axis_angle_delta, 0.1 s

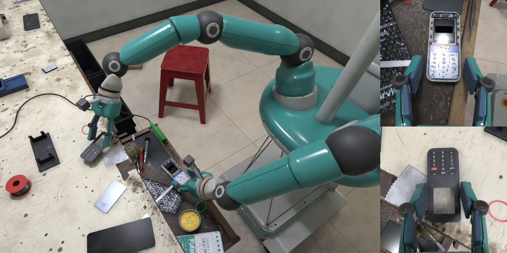R 755 -303 819, 54 31 -79, 49 -87 0, 46. L 576 -103 700, 14 -73 -67, -98 -18 -1, 57. Camera 770 229 1451, -34 -52 -78, -84 54 1

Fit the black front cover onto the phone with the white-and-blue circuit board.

right position: -2.0 1.2 0.2; rotation: 0.03 0.00 1.00 7.7; gripper: 3.6
left position: 0.0 0.0 0.0
